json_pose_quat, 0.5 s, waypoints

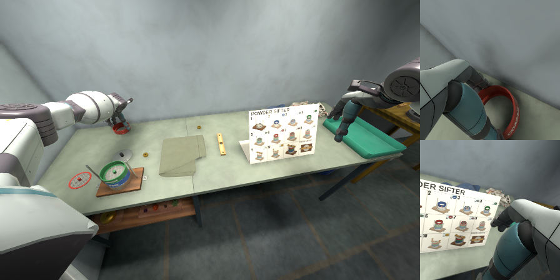R 751 -226 340, 0 0 -100, 100 0 0, 119, tips 21 -14 152, 30 130 154, 6 130 155. L 623 939 39, 1 0 -100, 11 -99 0, 106, tips 22 5 154, 30 -124 155, 6 -119 154. Base. Head 25 45. Camera 177 34 671, 65 30 -70, 42 -91 0
{"right": {"position": [0.751, -0.226, 0.340], "rotation": [0.000, 0.707, 0.707, 0.000], "gripper": 0.119, "thumb": [0.021, -0.014, 0.152], "index": [0.030, 0.130, 0.154], "middle": [0.006, 0.130, 0.155]}, "left": {"position": [0.623, 0.939, 0.039], "rotation": [0.002, 0.998, 0.056, 0.003], "gripper": 0.106, "thumb": [0.022, 0.005, 0.154], "index": [0.030, -0.124, 0.155], "middle": [0.006, -0.119, 0.154]}, "base": [0.000, 0.000, 0.000], "head": [0.429, 0.778]}

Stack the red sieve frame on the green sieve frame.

{"left": {"position": [0.601, 0.940, 0.089], "rotation": [0.003, 0.999, 0.053, 0.002], "gripper": 0.091, "thumb": [0.021, -0.007, 0.156], "index": [0.030, -0.118, 0.157], "middle": [0.006, -0.113, 0.154]}}
